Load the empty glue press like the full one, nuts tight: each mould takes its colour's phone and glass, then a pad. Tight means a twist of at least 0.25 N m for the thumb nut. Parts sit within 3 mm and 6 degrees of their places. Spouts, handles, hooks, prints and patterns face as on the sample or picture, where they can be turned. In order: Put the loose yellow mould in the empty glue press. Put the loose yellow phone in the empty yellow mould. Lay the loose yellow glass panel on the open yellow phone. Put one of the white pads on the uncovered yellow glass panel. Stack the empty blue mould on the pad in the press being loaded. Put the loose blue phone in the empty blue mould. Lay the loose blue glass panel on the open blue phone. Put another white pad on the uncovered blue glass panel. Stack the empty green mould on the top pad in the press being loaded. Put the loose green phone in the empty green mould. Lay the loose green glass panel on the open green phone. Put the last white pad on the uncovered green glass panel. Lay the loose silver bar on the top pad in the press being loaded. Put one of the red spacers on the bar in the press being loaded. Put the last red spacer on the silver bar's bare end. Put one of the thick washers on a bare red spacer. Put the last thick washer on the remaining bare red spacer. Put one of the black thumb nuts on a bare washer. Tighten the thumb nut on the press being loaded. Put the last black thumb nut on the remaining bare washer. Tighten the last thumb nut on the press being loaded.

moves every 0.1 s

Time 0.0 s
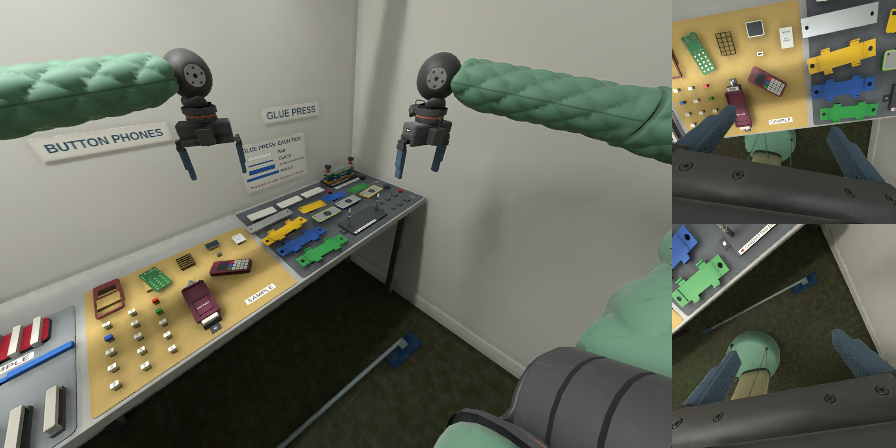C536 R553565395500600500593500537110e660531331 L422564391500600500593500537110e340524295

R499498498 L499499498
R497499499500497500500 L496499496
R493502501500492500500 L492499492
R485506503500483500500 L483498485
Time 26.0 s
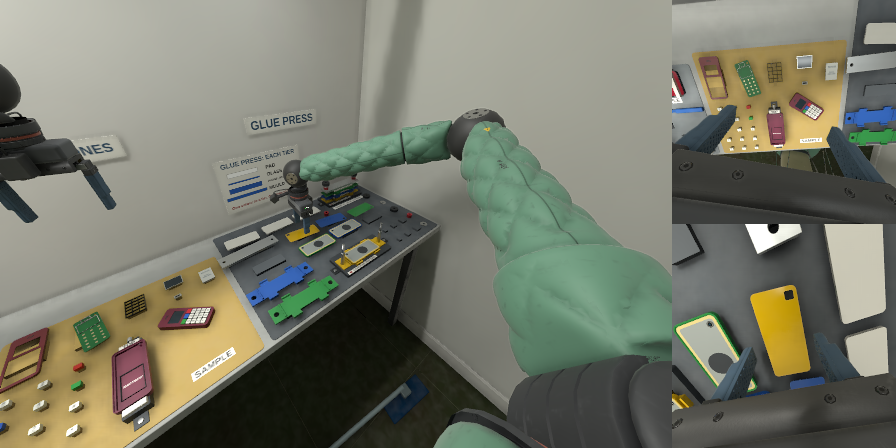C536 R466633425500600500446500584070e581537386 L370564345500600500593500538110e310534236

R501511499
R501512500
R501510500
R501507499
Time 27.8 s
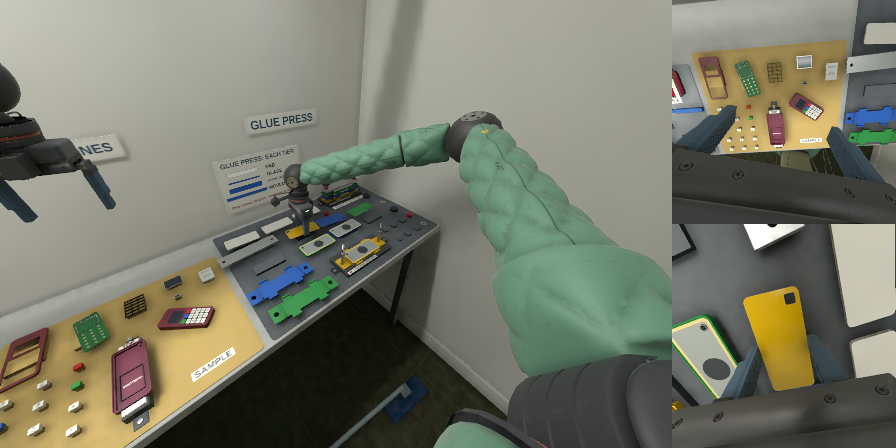C536 R467634425500600500446500584055e580539386 L370564345500600500593500537110e310534236

R517463491500499500500e516487494
R531466484500498500500e528489491
R542473478500498500500e538493488
R549480475499497500500e544495485
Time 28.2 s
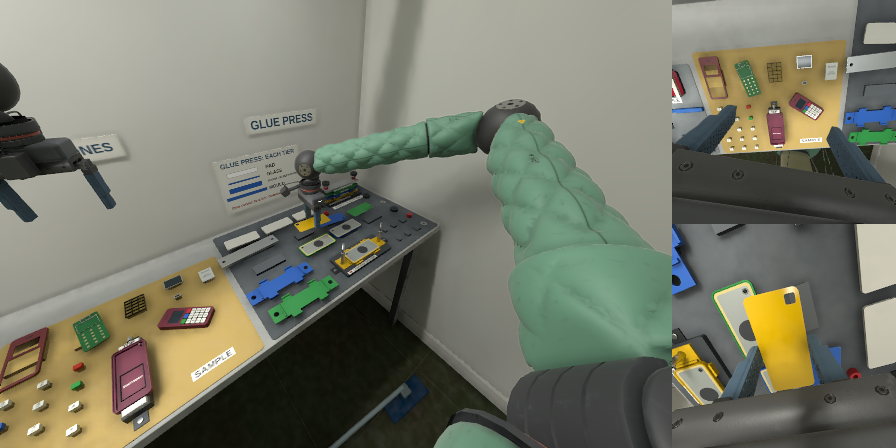C536 R480622418500600501444499583055e594532381 L370564345500600500593500537110e310534237

R550482475499497500500e544497483
R548483475499497500500e544499481
R549483474500497500500e544502479
R550484474500497500500e546503476
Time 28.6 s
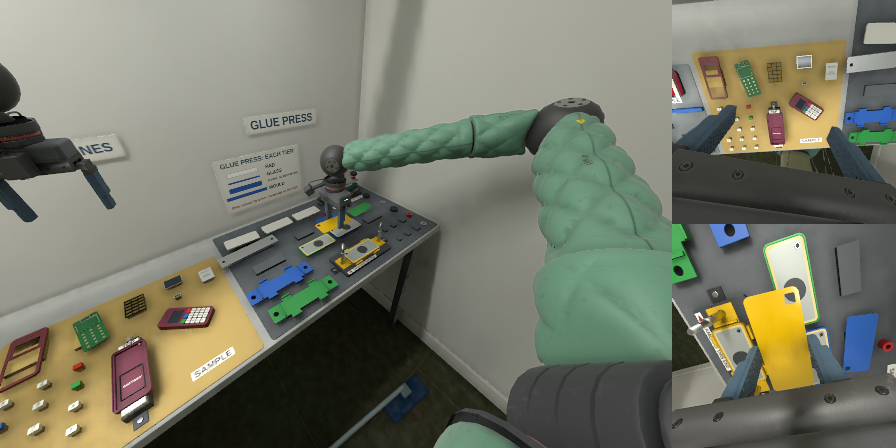C536 R500615407500600501440499580055e615531371 L370564345500600500593500538110e310534237

R549485475499497500500e542505476
R546492476499497499500e541508476
R541499479e534511479
R531505484500498500500e524510484
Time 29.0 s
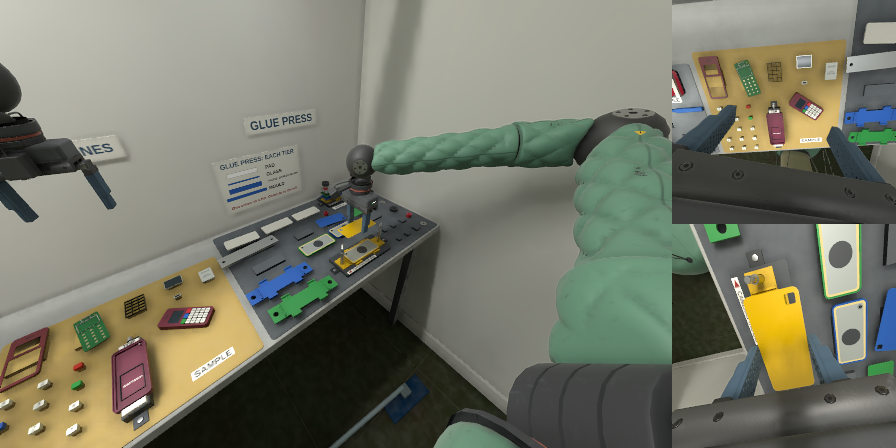C536 R517613399500600500437500578055e634534360 L370563345500600500593500537110e309534237

R519505490e511507492
R508503495e502503499
Re496501503
hold
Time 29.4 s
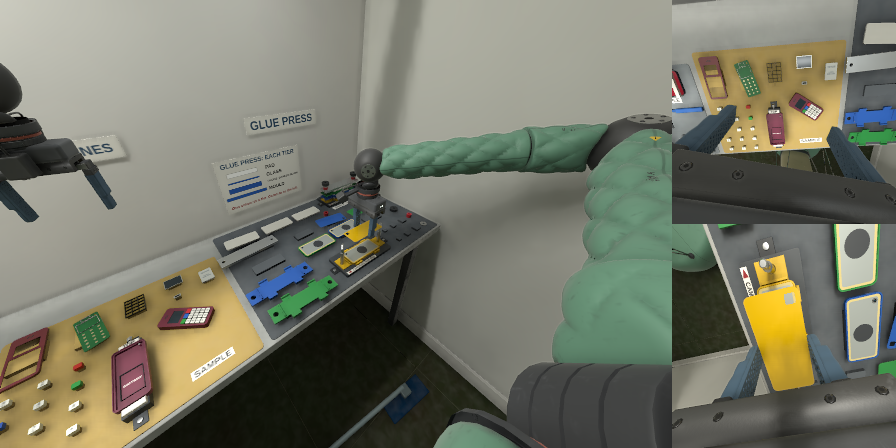C536 R520614397500600500436500577055e638535357 L370564345500600500593500537110e309534237

hold
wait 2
R499498498
hold
hold
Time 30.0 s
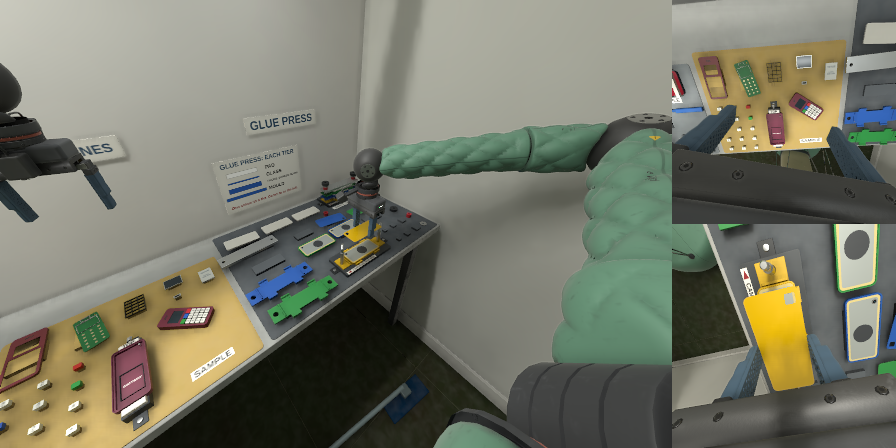C536 R520614397500600500436500577055e638535357 L370564345500600500593500538110e309534237

hold
R500505499
R500513500
R500526500
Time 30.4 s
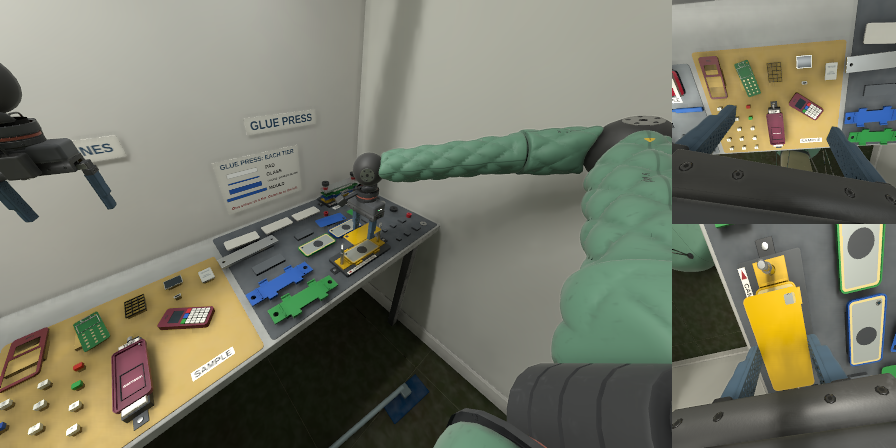C536 R520618397500600500436500577055e638536357 L370564345500600500593500538110e309534237

R500534499
R501533499
R501525499e491507508
R500517499
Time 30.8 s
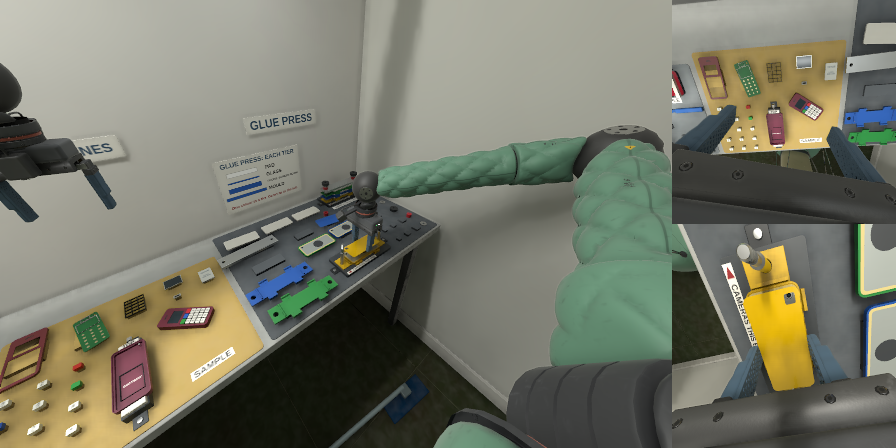C536 R520631397500600500437500577055e636541359 L370564345500600500593500537110e309534237

R500511498
R500507498
R500505499
R500502500
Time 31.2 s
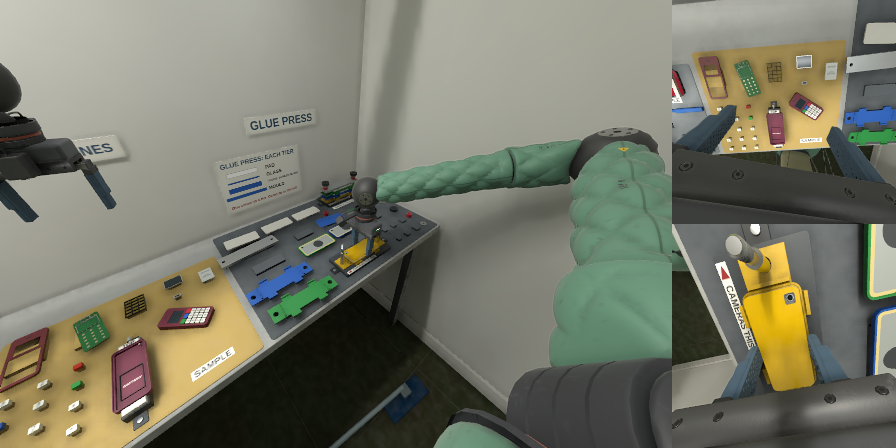C536 R520635397500600500437500577055e636542360 L370563345500600500593500538110e309534237

R500501499500500500513
hold
hold
hold
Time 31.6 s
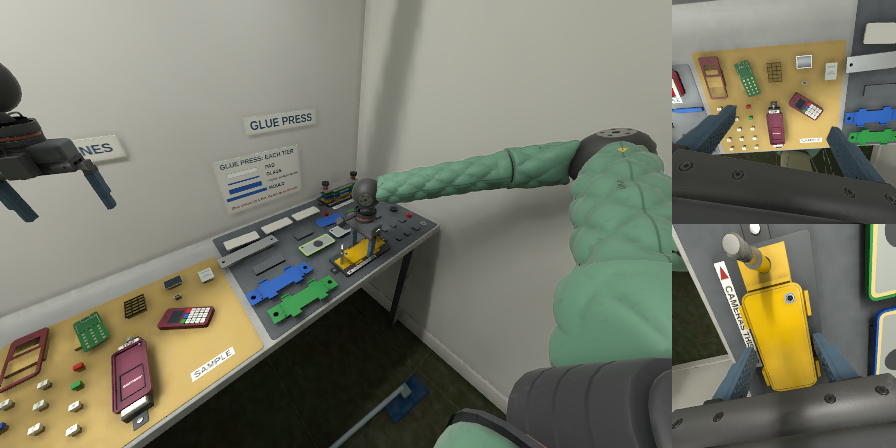C536 R520635397500600500437500577068e636542360 L370564345500600500593500538110e309534237

hold
hold
R498491501
R495484505
R485485517
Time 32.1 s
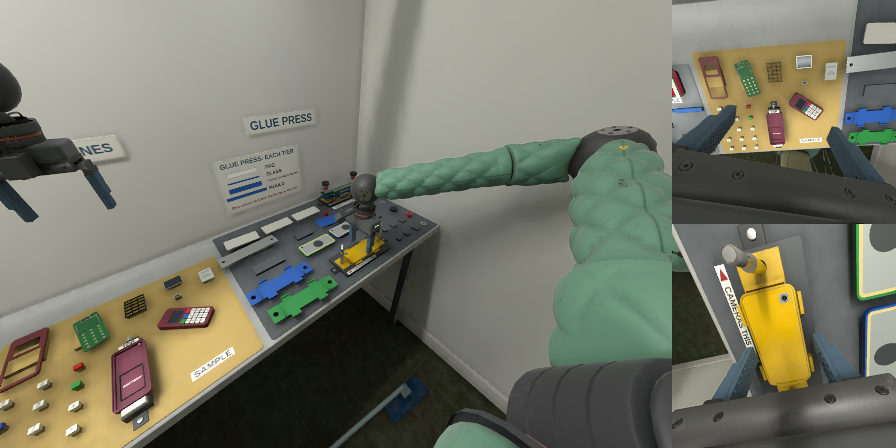C536 R518631399499600500437500577068e635541360 L370563345500600500593500538110e309534237

R474491529500500499494e465491524
R466496537e455490529
R463497540e452494529
R463499540e452499527
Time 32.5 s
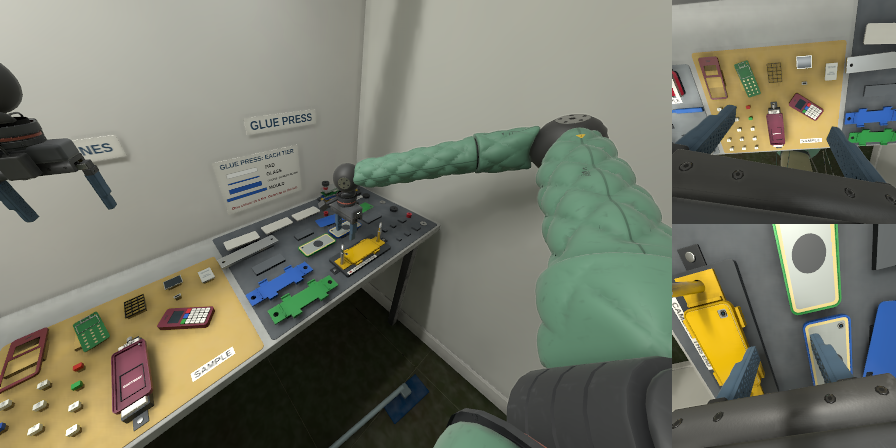C536 R505630414500600499436501577062e620538370 L370564345500600500593500538110e310534237

R463499540e450501526
R464499539e452502523
R464498540e450505522
R464499541e449506520
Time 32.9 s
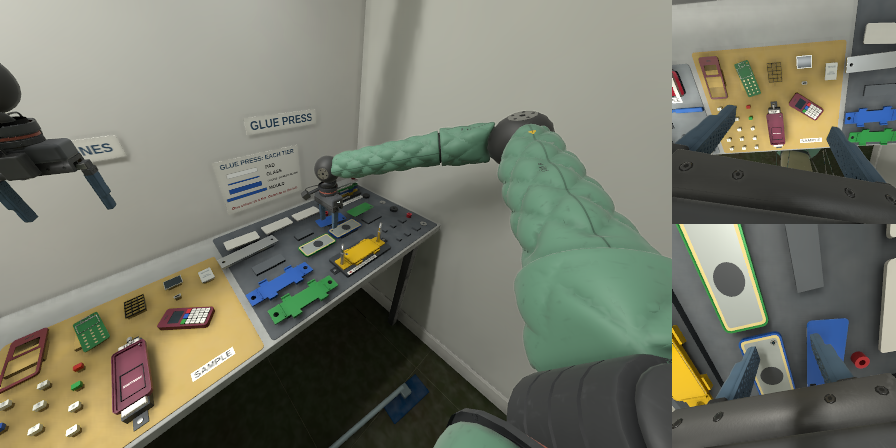C536 R489630431500600499437501577062e602537379 L370564345500600500593500538110e310534237

R464499541e447508519
R464499541e446510517
R465499540e446512515
R466498538e446514513
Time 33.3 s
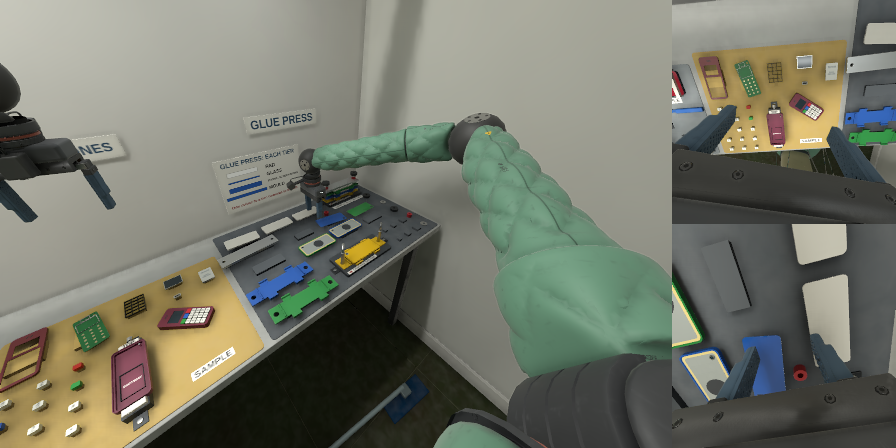C536 R474630449501600499436501577062e582540385 L370564345500600500593500538110e310534236

R471498533e450512510
R479499524
R488498516
R496499507
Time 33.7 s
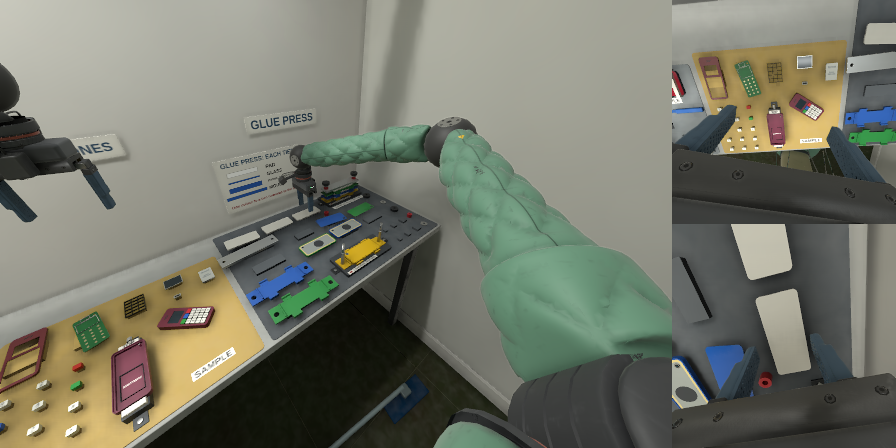C536 R466630458501600500437501577062e569542388 L370564345500600500593500538110e310534236

hold
hold
hold
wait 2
R502498500
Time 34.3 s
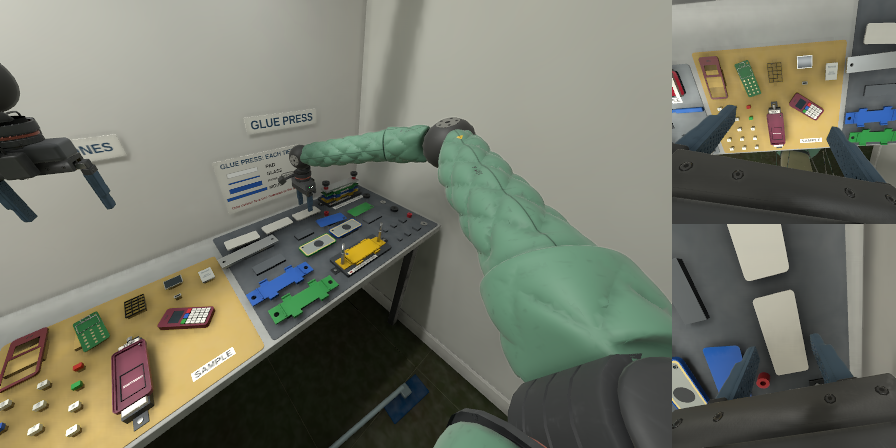C536 R466630458500600500437500577062e568542388 L370564345500600500593500538110e310534236

R503498500
hold
hold
R501499499
hold
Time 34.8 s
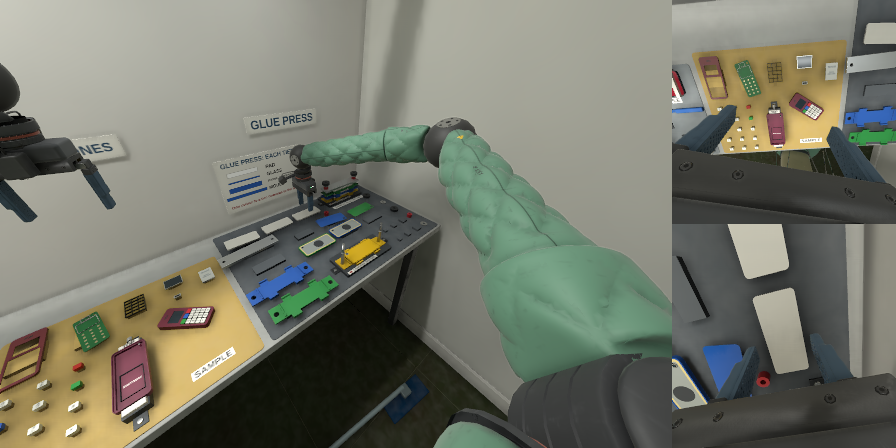C536 R466630458500600500437500577062e568542388 L370564345500600500593500537110e310534236

R501502499
R501506499
R501511499
R501514500
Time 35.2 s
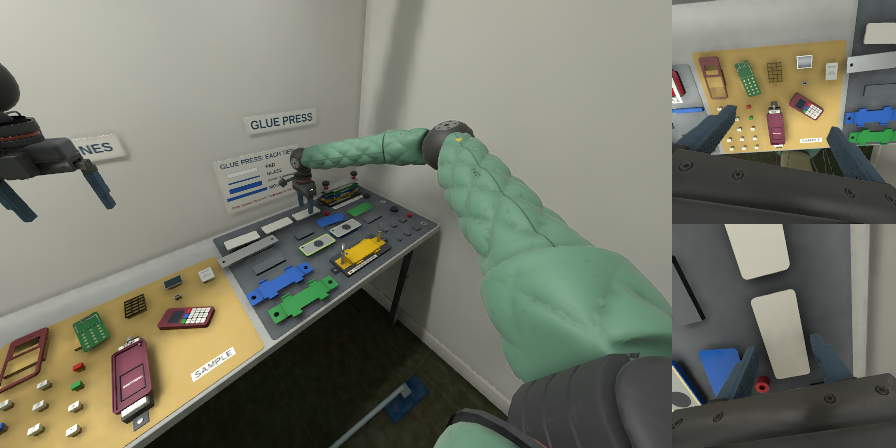C536 R466634458500600500436500577062e568544388 L370564345500600500593500538110e310534236

R502513500
R502510499e490511502
R501505499e490506501
R501503499
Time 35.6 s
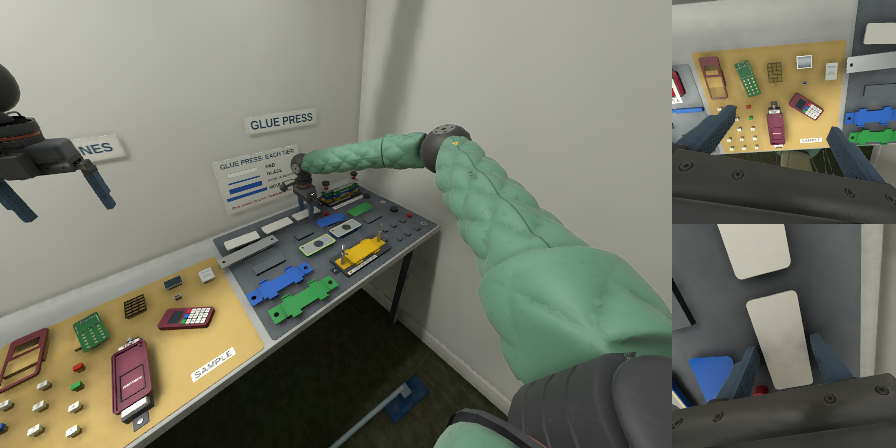C536 R466638458500600500436500577062e567546389 L370564345500600500593500538110e310534236

R501502499
hold
R501500500
R501499500500500501487
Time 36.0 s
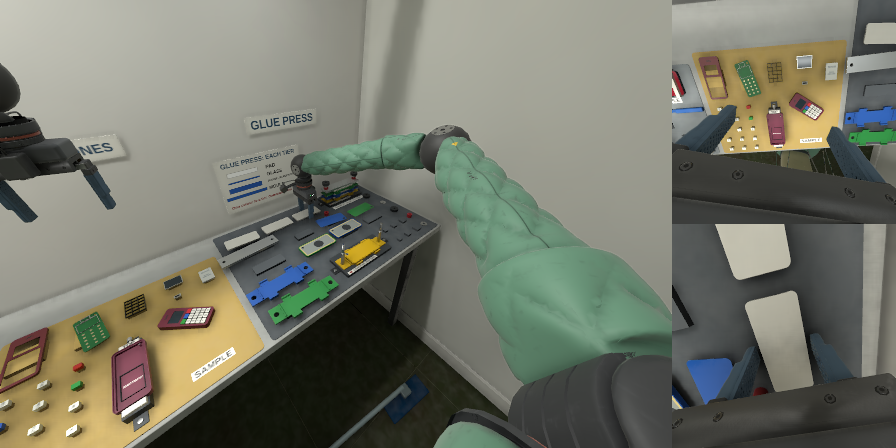C536 R466639458500600500436500577062e567546389 L370564345500600500593500538110e310534236

hold
hold
hold
hold
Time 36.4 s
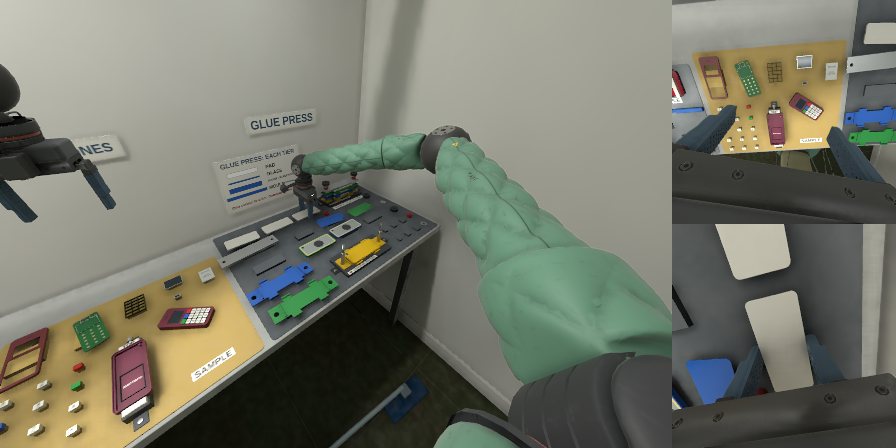C536 R466639458500600500436500577051e567547389 L370564345500600500593500538110e310534236

hold
R501491499
R502481498
R506469494
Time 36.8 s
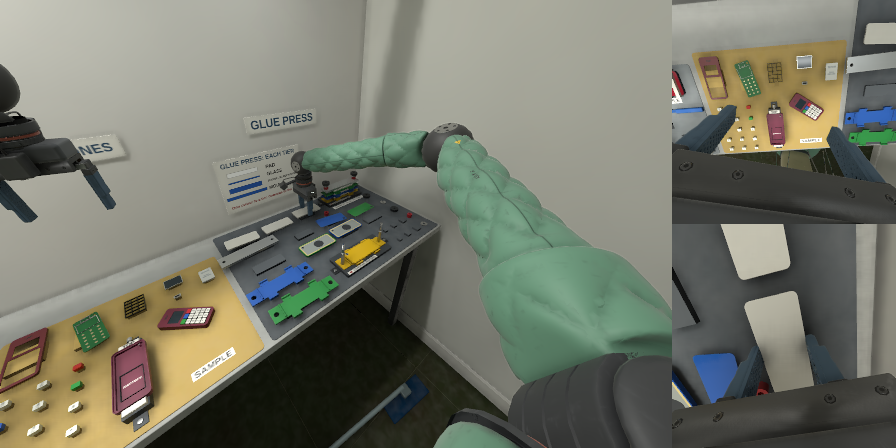C536 R467635458500600500437500577051e568545388 L370564344500600500593500538110e310534236

R513464487e511486497
R523470475e522483495
R531480466e534487492
R536487460e539493491
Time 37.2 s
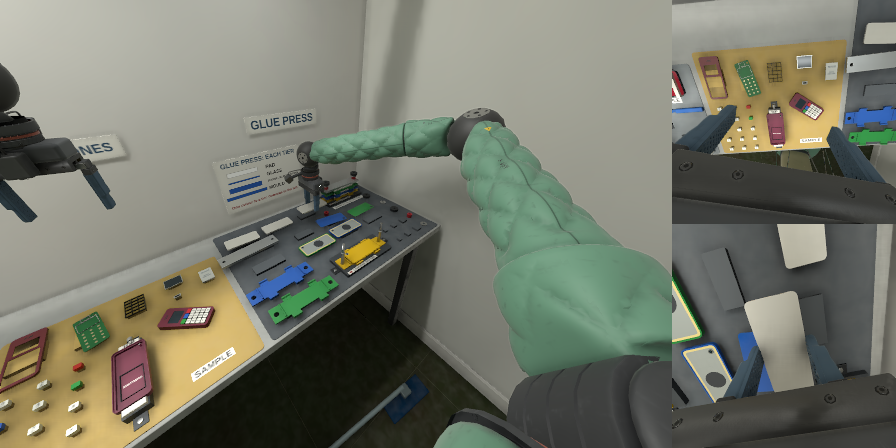C536 R476624447500600500437499577051e581537385 L370564345500600500593500538110e310534236

R538490459e541495489
R537491460e539497488
R536491460e538498487
R536491459e537500486
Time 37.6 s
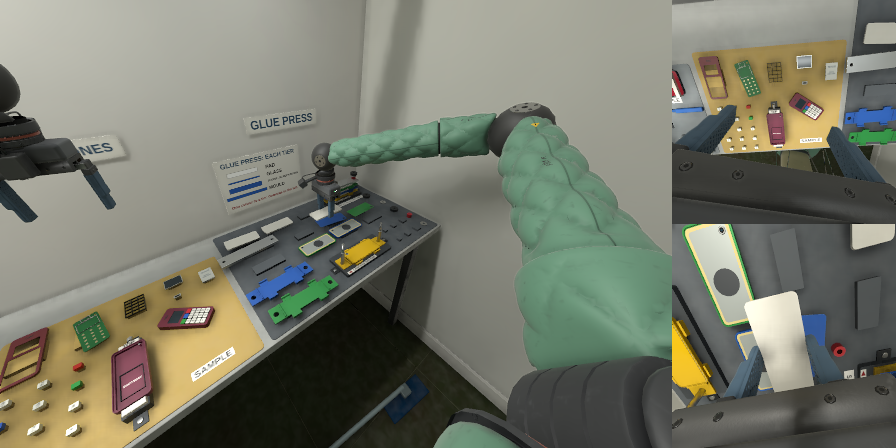C536 R491621431499600500437499577051e600534379 L370564345500600500593500538110e310534236

R537491459e537499484
R537492459e536501483
R537491459e537502481
R537491459e536503480
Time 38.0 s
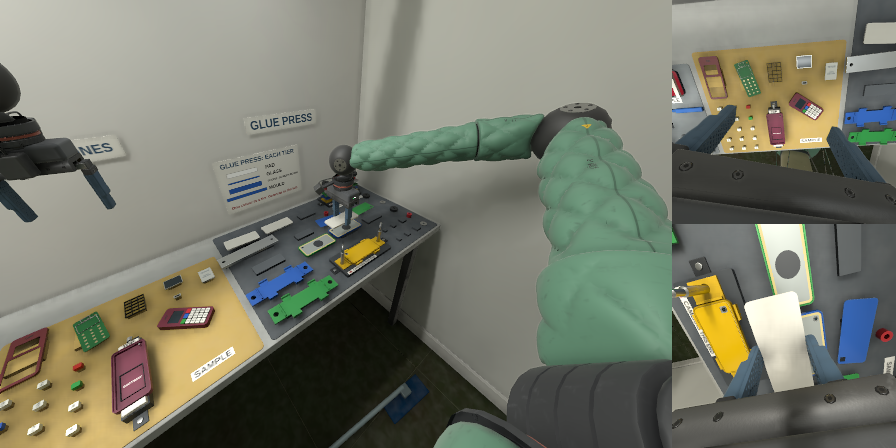C536 R505617414499600501437499577051e619532370 L370563345500600500593500537110e309534237

R536491460e535504479
R534492462
R530492466
R522494475
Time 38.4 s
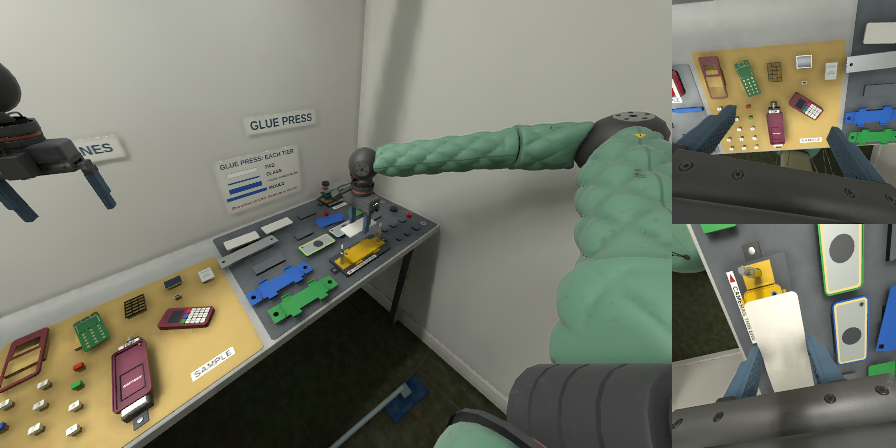C536 R518614400499600500437499577051e634535360 L370563345500600500593500537110e309534237

R514496484
R506498492
hold
hold
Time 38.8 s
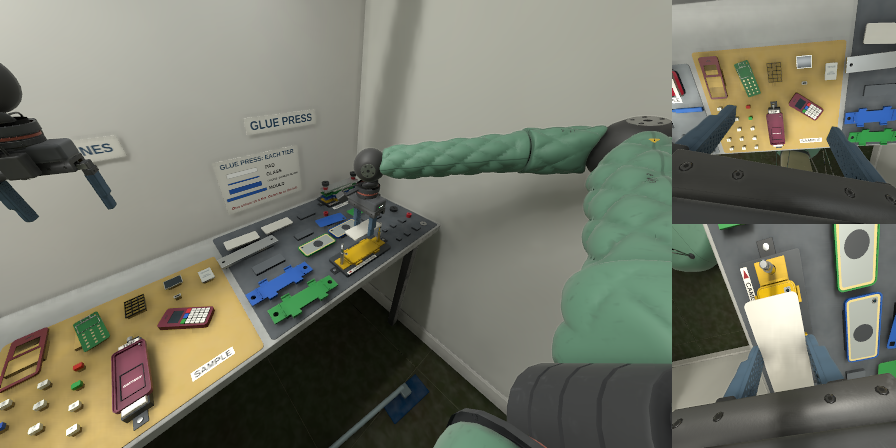C536 R520614397500600500436500577051e639536357 L370564345500600500593500537110e309534237

hold
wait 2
R500498499
R499498499
hold
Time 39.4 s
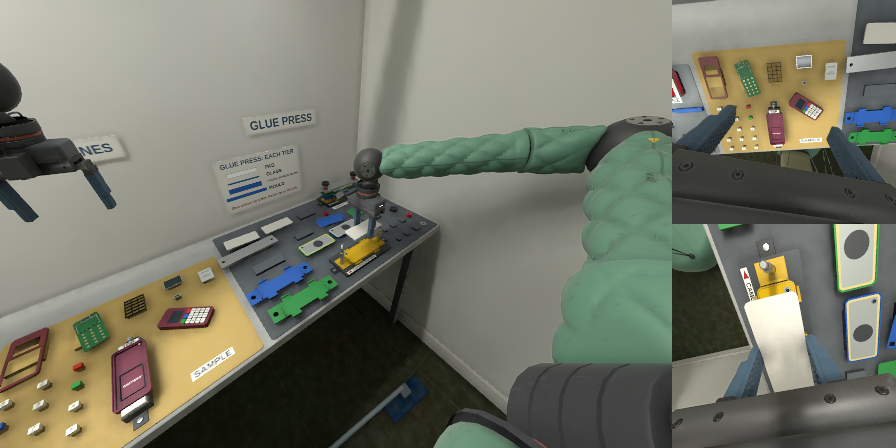C536 R520614397500600500436500577051e638536357 L370563345500600500593500538110e309534237

hold
hold
R500505499
R500513499e491501507
R500526499e492505508
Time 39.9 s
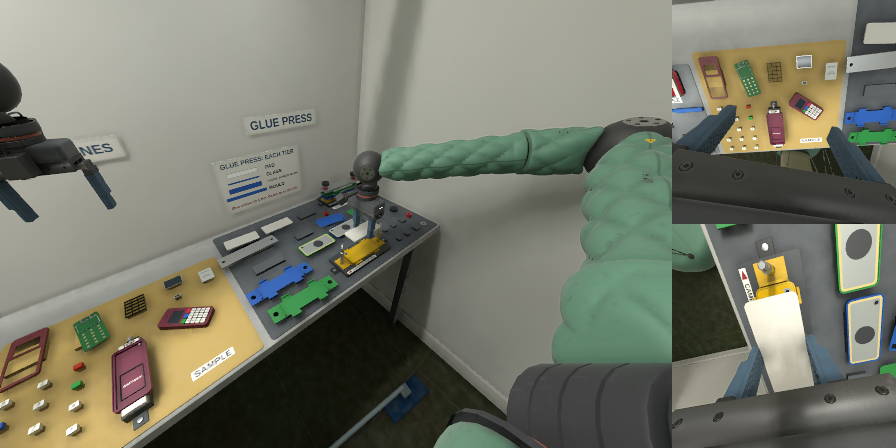C536 R520617397500600500436500577051e638536357 L370563345500600500593500538110e309534237

R500533499e489508510
R501534498
R501526499
R501518499
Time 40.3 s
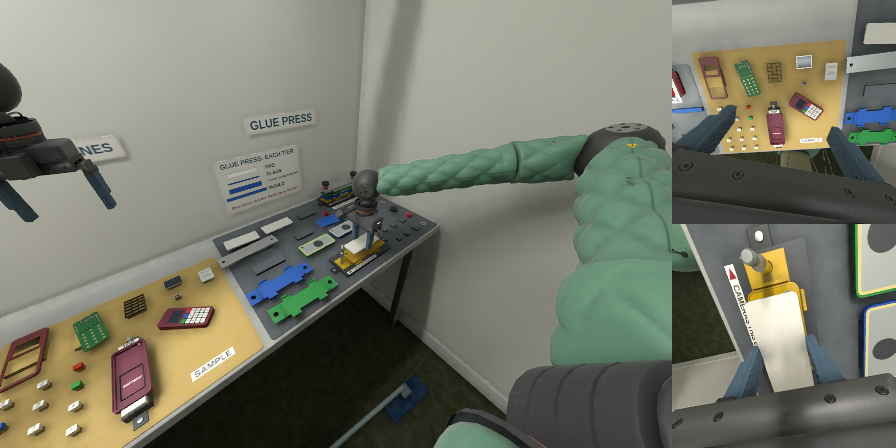C536 R520630397500600500437500577051e636540359 L370564345500600500593500537110e309534237

R500511499
R500507498
R500504498
R500502499
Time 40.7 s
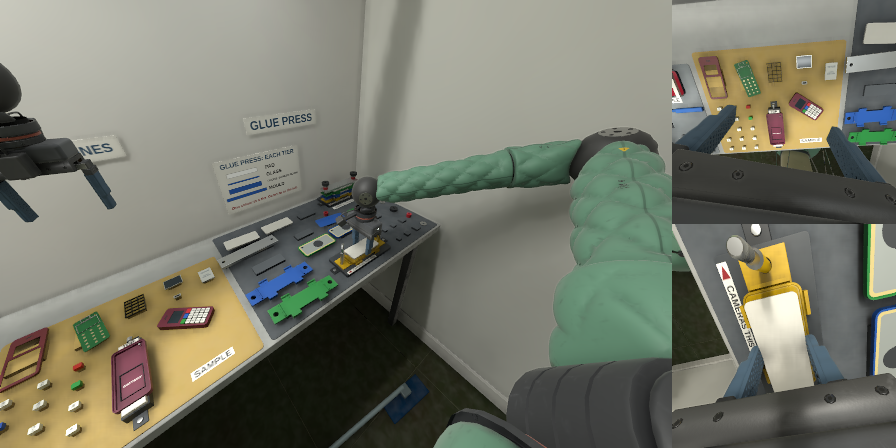C536 R520634397500600500437500577051e636542360 L370563345500600500593500538110e309534237

R500501500500500500513
R500500499
hold
hold
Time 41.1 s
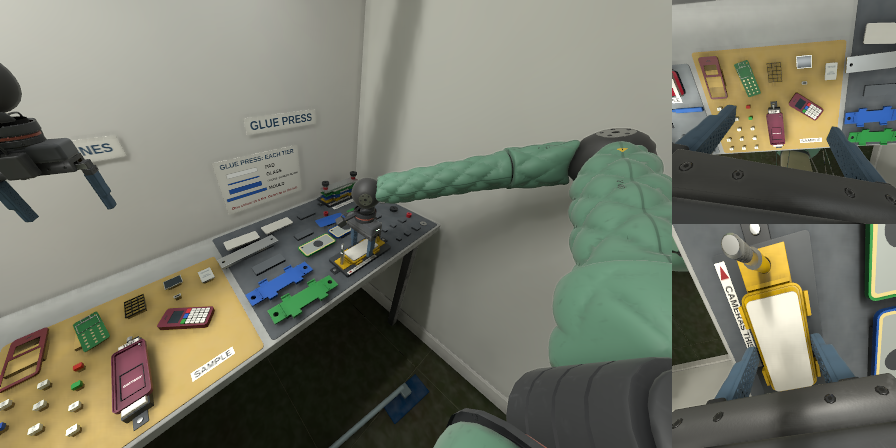C536 R520635397500600500437500577064e636542360 L370564345500600500593500538110e309534237

hold
hold
R500489499
R499479499
R493466496e492485503
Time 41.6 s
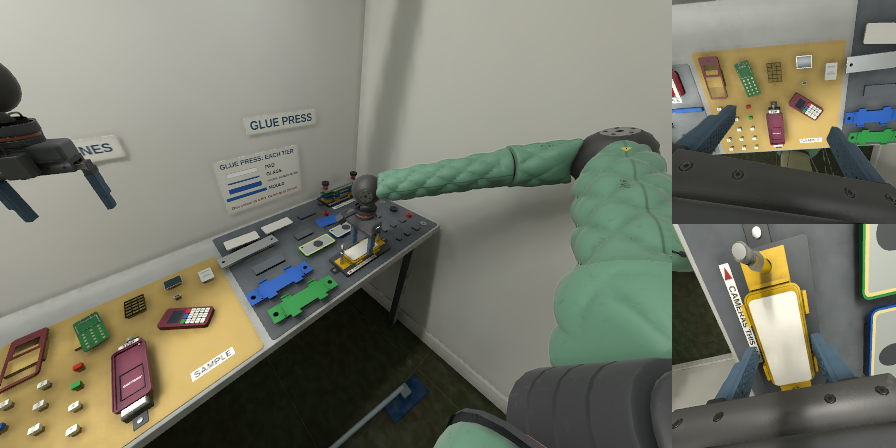C536 R520631397500600500437500577064e636541359 L370564345500600500593500538110e309534237

R485458491500500500497
R473455485
R464463480
R457474477e461480522
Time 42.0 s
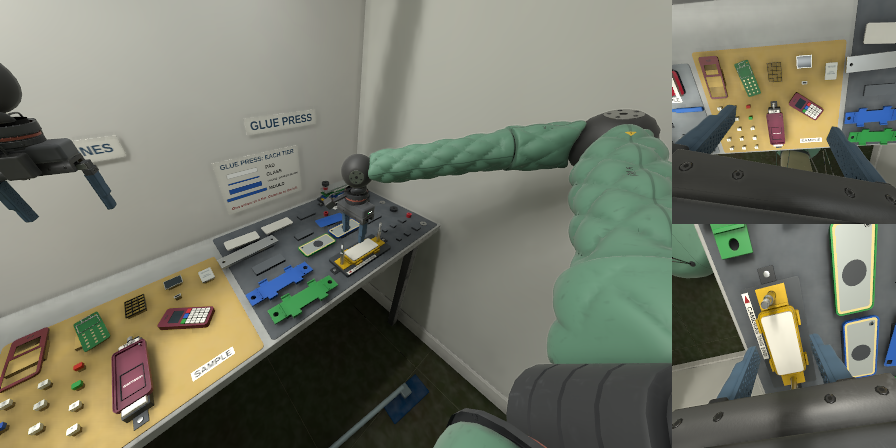C536 R510615392500600500437500577061e630533363 L370564345500600500593500538110e309534237

R453484475500499500500e455481524
R450497473e449488527
R451508473e447495527
R453516474e445499526
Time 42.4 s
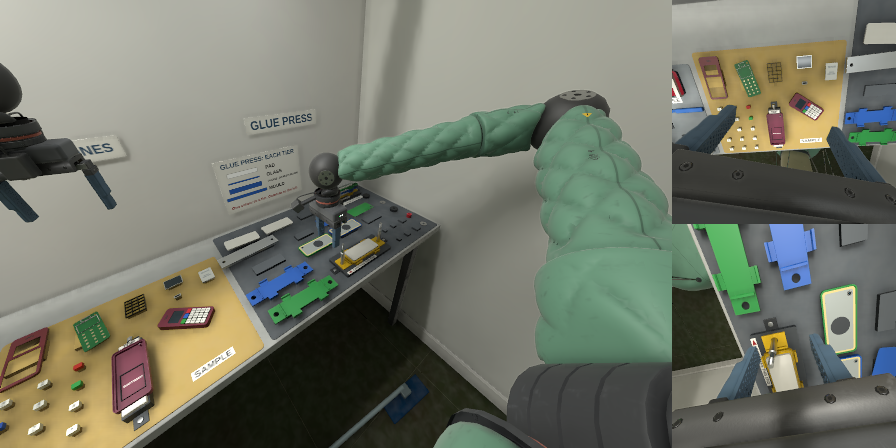C536 R490613381500600500436500577061e612527372 L370564345500600500593500538110e310534237

R454521475e443504525
R454523475e441505523
R455523475
R456521476500499500500
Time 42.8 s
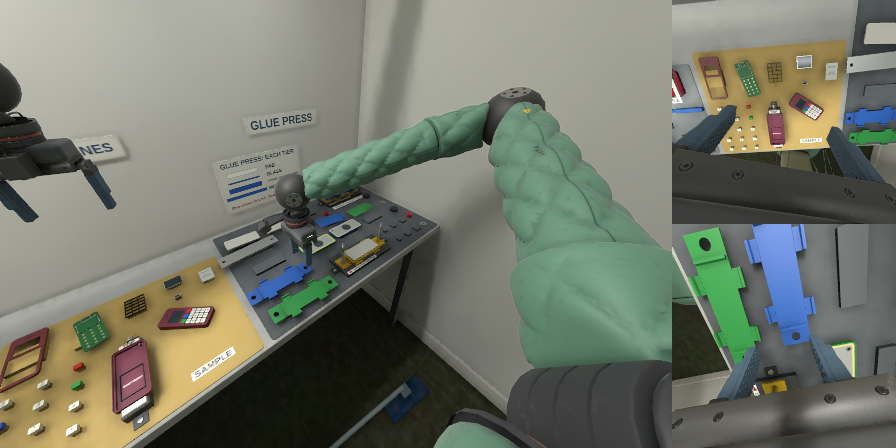C536 R470623371500600500436500577061e590527381 L370564345500600500593500538110e310534237

R462519479
R472514484e461508510
R483509490
R493502495
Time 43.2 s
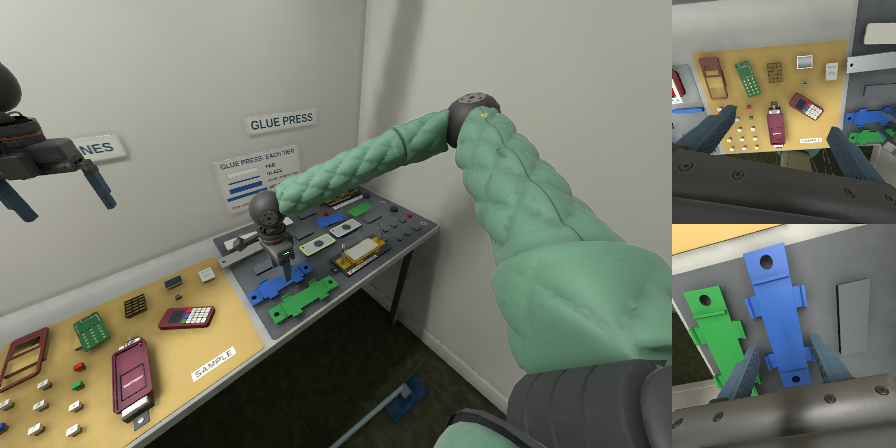C536 R458629365501600500435500576061e574530385 L370564345500600500593500538110e310534237

R499500498
hold
hold
hold
hold
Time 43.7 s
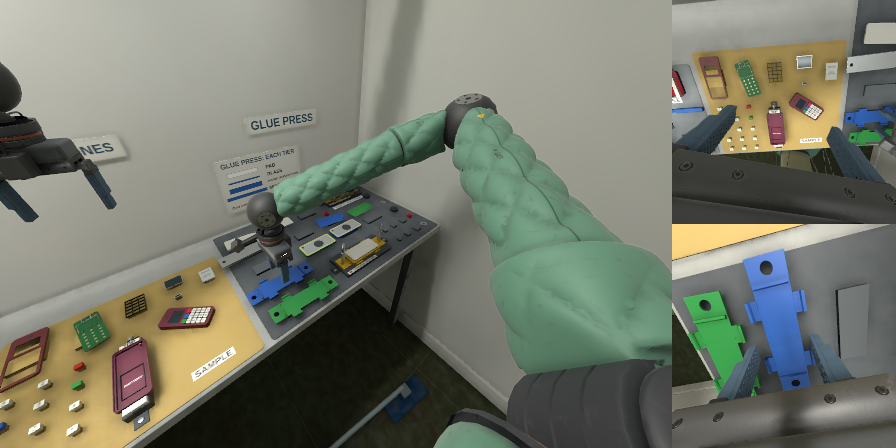C536 R457630364500600500435500576061e573530386 L370564345500600500593500538110e310534237

R502499499
R503499500
R502499500
hold
hold
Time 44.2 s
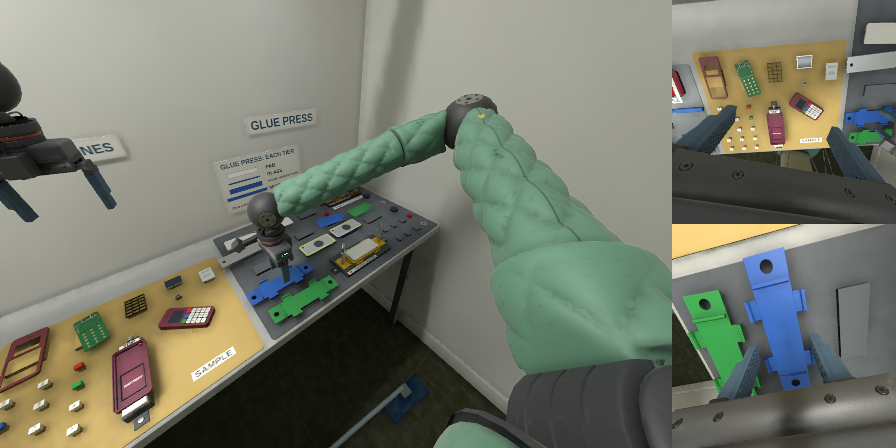C536 R457630365500600500435500576061e573530386 L370564345500600500593500537110e310534237

hold
R501504499
R501510499
R502514500
R502514500
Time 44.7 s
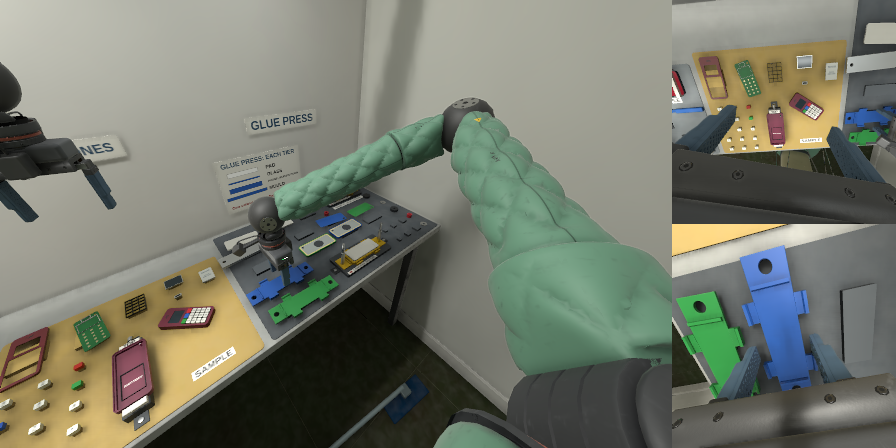C536 R457634365501600500435500576061e573533386 L370564345500600500593500538110e310534237

R501511499
R501508499
R501505499e496505502
R501503500e495502501
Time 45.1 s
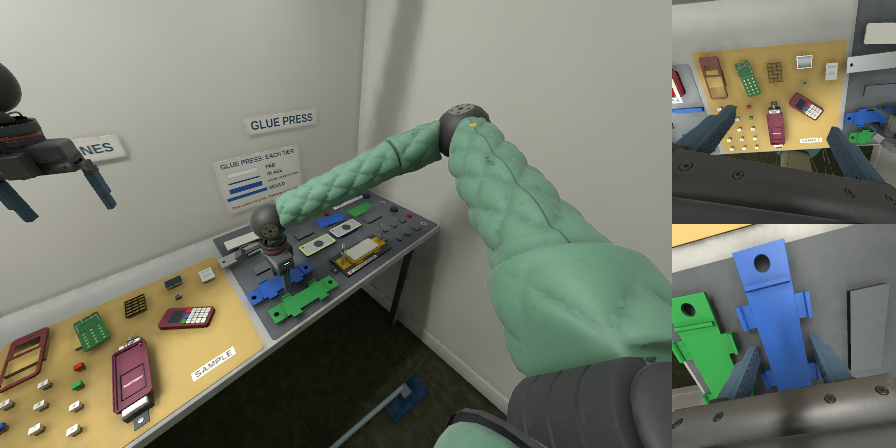C536 R457638364500600500435500576061e572535387 L370564345500600500593500538110e310534237

R501502499
R501501499
hold
R501499500500500500478
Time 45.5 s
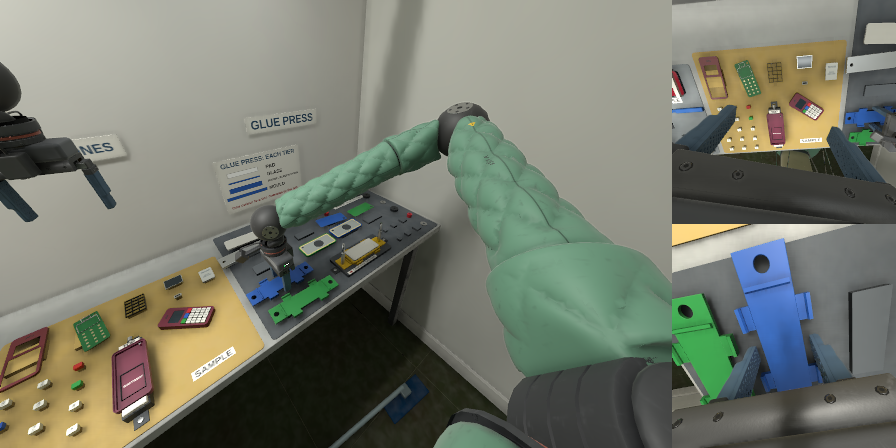C536 R457638364500600500435500576061e571534387 L370564345500600500593500538110e310534237

hold
hold
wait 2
R501499499500500501492
hold
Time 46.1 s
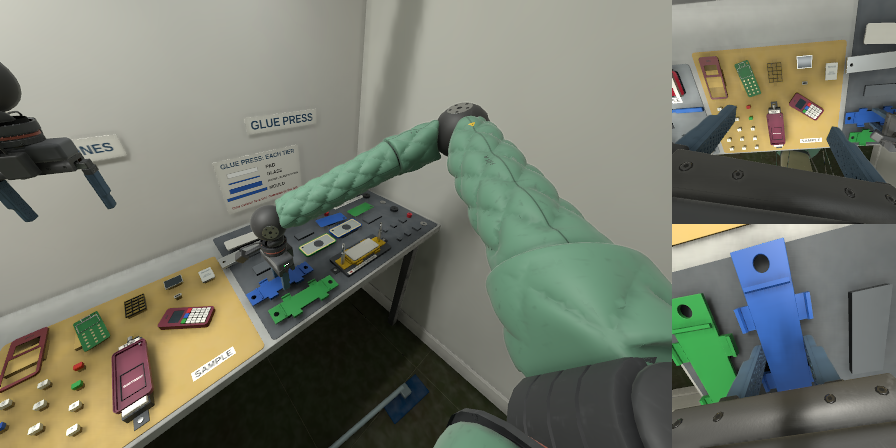C536 R457639365500600500435500576046e572535387 L370564345500600500593500537110e310534237

hold
R501490499500500500500
R502480500
R507465502
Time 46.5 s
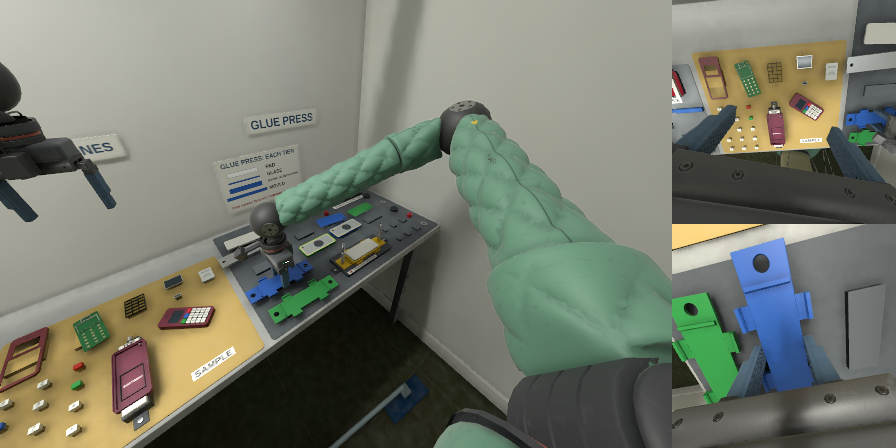C536 R457635364500600500435500576046e573533386 L370564345500600500593500538110e310534237

R513456505e519481493
R522452511e529480490
R530457515e536485488
R540470519e544495487
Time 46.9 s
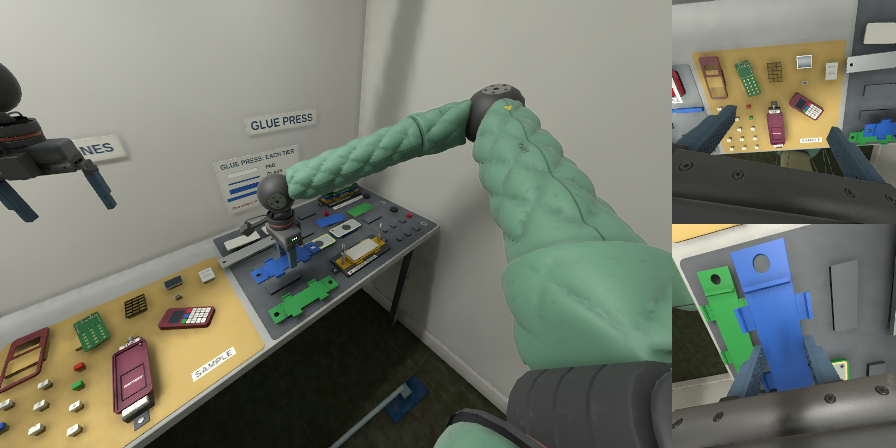C536 R466617369500600500435500576046e586525382 L370564345500600500593500538110e310534237

R547482523e548503486
R552492526500501500500e551508484
R551497526e547510483
R551498526e546512482
